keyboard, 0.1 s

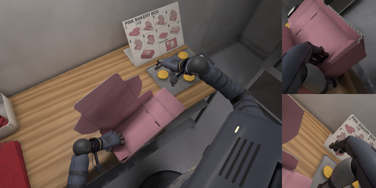R 113 673 534, -11 99 13, -63 -17 75, 96, tips 15 -12 123, 20 104 125, 4 106 126, -13 107 121, -28 104 102. L -126 903 256, 10 99 6, -84 11 -52, 31, tips 16 -25 123, 21 -75 125, 4 -67 124, -13 -72 122, -28 -77 110. Base. Camera 1728, 0 84 54, 100 0 0

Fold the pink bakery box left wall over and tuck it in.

L> a1 s1 i1 l2 x15
